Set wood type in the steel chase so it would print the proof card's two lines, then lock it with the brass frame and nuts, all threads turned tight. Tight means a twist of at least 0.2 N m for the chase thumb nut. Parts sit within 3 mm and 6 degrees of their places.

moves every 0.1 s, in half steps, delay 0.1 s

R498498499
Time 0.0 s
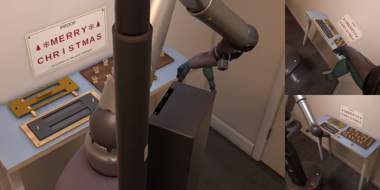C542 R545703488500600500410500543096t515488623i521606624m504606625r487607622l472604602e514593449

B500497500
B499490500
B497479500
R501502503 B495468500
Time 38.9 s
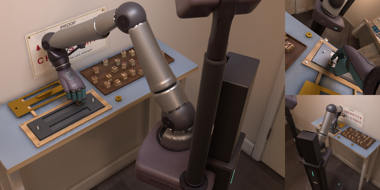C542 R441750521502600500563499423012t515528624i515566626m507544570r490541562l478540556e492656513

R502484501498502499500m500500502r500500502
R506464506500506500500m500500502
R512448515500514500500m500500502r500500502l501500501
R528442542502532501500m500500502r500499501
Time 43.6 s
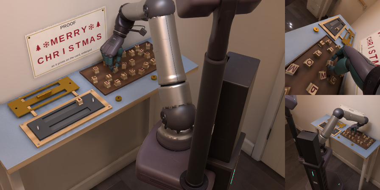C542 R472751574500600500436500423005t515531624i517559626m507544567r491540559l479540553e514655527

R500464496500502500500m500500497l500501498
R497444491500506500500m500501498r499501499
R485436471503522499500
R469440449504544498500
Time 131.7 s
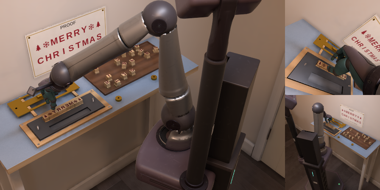C542 R420740507499600502438498578012t516528624i515567625m506543573r490541563l479539559e512640485

R589494628498502499500m500500501
R590498629r500499501
R590498629498504499500r500499501
R590498629
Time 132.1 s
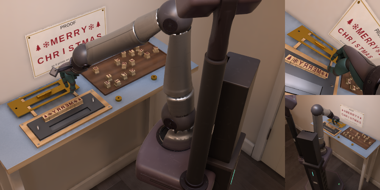C542 R435739529500600501438499579012t516528624i515567625m506543574r490541565l479539559e523638483

R590498629
R590498629500502500500
R590498629
R589498631
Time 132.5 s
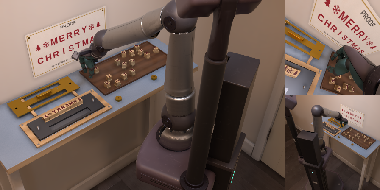C542 R450739551500600500440499580012t516528624i515567625m506543574r490540566l479539559e526638483

R589502631501502498500
R589506628
R584516621e516514575
R577524609500502500500
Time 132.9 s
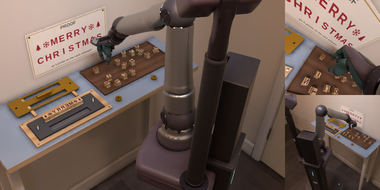C542 R465739574500600500441500581012t516528624i515567625m506543574r490540566l479539559e526639491

R558524580
R537518550
R518508521
hold
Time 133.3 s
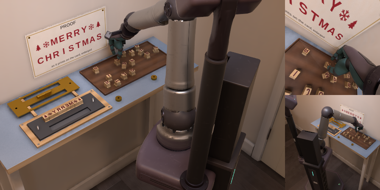C542 R474743587500600500442500581012t516528624i515567625m506543574r490540566l479539559e529641503

hold
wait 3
R499500497
hold
hold
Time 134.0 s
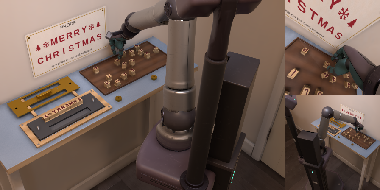C542 R475743587500600500442500581012t516528624i515567625m506543574r490540566l479539559e529642504

R499498497
hold
hold
hold
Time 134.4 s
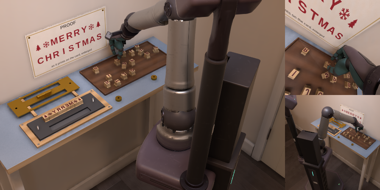C542 R474743587500600500442500581012t516528624i515567625m506543574r490540566l479539559e529642503

R503512499
R503526502
R503536502
R502536501
R501528498
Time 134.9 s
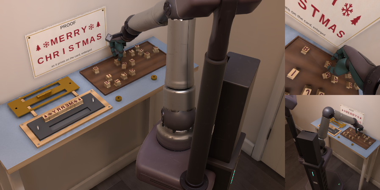C542 R474747587500600500441500581012t516528624i515567625m506543574r490540566l479539559e529642506

R501518498t500504500i500495500
hold
Rt499504500i500495500
Rt499504500i500495500
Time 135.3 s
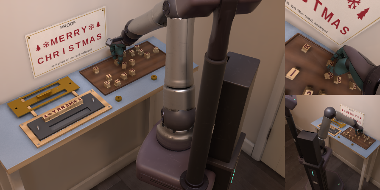C542 R474751587500600500441500581008t516531624i515563626m506543574r490540566l479539559e528643508

Rt500502499i500497499
Rt501507498i501491497m500500498r500500499l500500499
Rt502513496i503486495m500500497r500500497l501500497
Rt502515495i503486495m500500497
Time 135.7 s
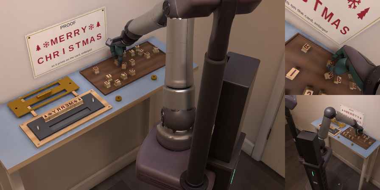C542 R474751587500600500441500581006t515531624i515561625m506543574r490540565l479539559e528643508

Rt502516495i502486495m500500497r500500497l501501497
Rm500500497r500500497
Rm500500497l500500498
Rm500500497r500500497l500500498
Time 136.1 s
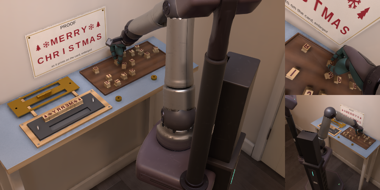C542 R474751587500600500442500581005t515532624i516560625m506544570r490540561l479540555e528643508

hold
R501494498m500500497r500501497l500501498
R501484498
R500464496m500500497l500501498
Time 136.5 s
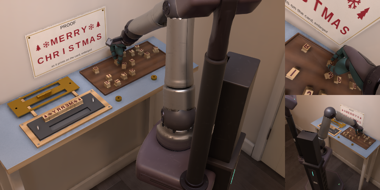C542 R474750587500600500441500581005t515532624i516560625m507544566r490541558l479541553e528643508

R498444489r499501499
R489436465498498499500
R478440434497498498500m500501499r499501499l500501499
R465458395495496497500
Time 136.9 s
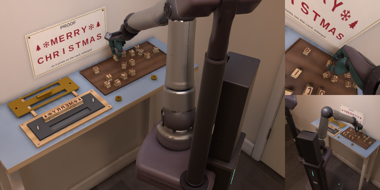C542 R473742584500600500441500581005t515532624i516560625m507544564r490542557l478541551e529641502

R455476367495496497500
R451490350493496496500
R449498346493496496500
R448500343493496496500
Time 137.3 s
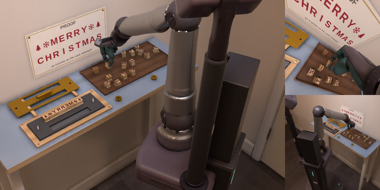C542 R466738561503600497440504580005t515532624i516560625m507545563r490542556l478542551e529638486

R448502343493496496500
R447502345493496496500
R448508348493496496500
R451516357493496496500
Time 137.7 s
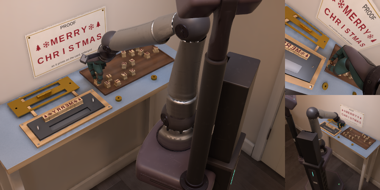C542 R457738534506600494438508578005t515532624i516560625m507545563r490542556l478542551e533637474

R457526370
R469524404496498500500
R481518440496498500500
R491508473
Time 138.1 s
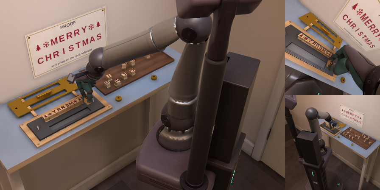C542 R450742513508599492436511576005t515532624i516560625m507545563r490542556l478542551e535637473

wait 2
R502500501
R502500501
R502502501
R502510501501502498500
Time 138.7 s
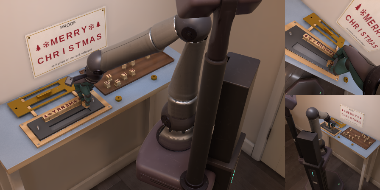C542 R449742511508599490436512576005t515532624i516560625m507545563r490542556l478542551e534637473

R502520504503504499500
R502526504503504499500
R504526505
R503522502
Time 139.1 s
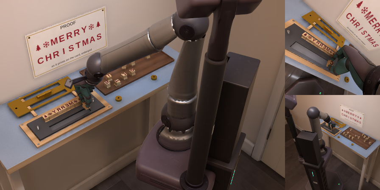C542 R449745511508599491437512577005t515532624i516560625m507545563r490542556l478542551e532637476

R503516502
R501510503502500501500
R501506503505500503500
R502504501509502508500
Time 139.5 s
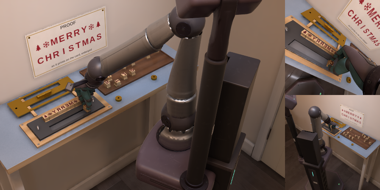C542 R450749512508599492438512577005t515532624i516560625m507545563r490542556l478542551e530637478

R506504499512502510500
R507506497514500511500
R505506496511500509500
hold
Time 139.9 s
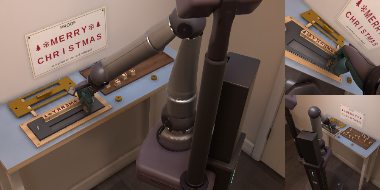C542 R450749512503600498438503578005t515532624i516560625m507545563r490542556l478542551e531637477

R501502498502500504500
hold
hold
Rt503516495r500501500
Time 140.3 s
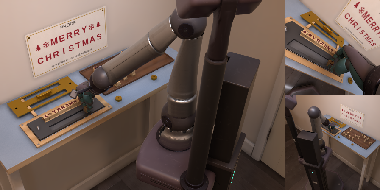C542 R450750511500600501438499578005t515532624i516560625m507545563r490542556l478542551e531637477

Rt502512497i501490497
Rt501504499i501496499
Rt500499500i500501500r500499500
Rt500497500i500503500
Rt500496500i500503500
hold
Rt500499500
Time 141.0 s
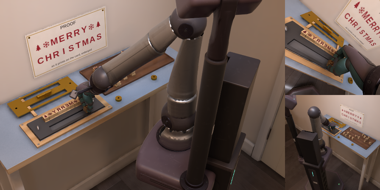C542 R450750511500600501438499578010t515529624i516563625m507545563r490542556l478542551e531637477

Ri499502500
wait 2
R502498501
R502494501i500499500
R503484502i501500500m500500501l500500501
R506466509501496498500i500501500m500499505r500498503l500499501
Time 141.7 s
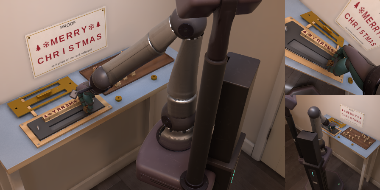C542 R450750511500600501438499578012t515528624i515565625m507545563r490542556l478542551e531637477

R511450516501490498500t500499500m500499504r500499506l500499504
R518450531501480498500m500499507r500499505l501498506
R526460545500472500500l501499503
R530470557500466500500m499500505r500500502l500500502
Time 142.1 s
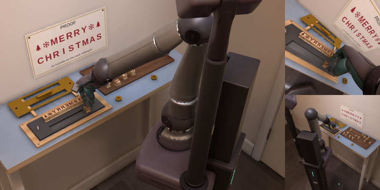C542 R451743514501600501434500575012t515528624i515566625m507543568r490540561l478541555e537638470

R532478561501464498500r500500502l500500502
R534486562503464499500m500500502r500500502
R534494562503464499500r500500502
R534498562503464499500r500500502l500500501
